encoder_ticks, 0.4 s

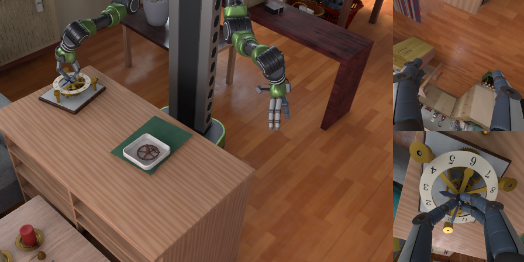R joints 2 6 90 -34 -79 -112, 538 -287 895, 2 5 -100, -38 92 4, 5, tips 0 -11 144, 12 11 145, -12 11 146. L joints 41 35 74 -29 -110 -44, 532 685 1057, 33 34 -88, -94 6 -33, 126, tips 0 75 145, 12 -74 147, -12 -74 147. Torso joints 746. Base. Camera 1761 930 2073, -67 -32 -67, -46 89 4
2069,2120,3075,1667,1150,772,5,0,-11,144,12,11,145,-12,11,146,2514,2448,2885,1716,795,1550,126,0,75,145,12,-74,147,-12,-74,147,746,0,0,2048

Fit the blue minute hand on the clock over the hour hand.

2070,2120,3061,1665,1162,780,0,0,-7,143,12,6,144,-12,6,144,2514,2448,2885,1716,795,1551,126,0,75,145,12,-74,147,-12,-74,147,746,0,0,2048
